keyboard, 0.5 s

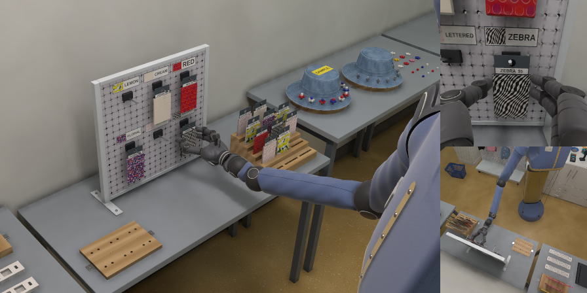R -57 1155 1785, -69 1 73, 73 3 68, 73, tips 0 -52 177, 15 42 178, -15 43 178. Base. Camera 2076, 3 56 83, 100 -5 0

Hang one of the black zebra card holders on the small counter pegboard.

> z12 thumb 0 -10 0 index 0 12 1 middle 0 13 1
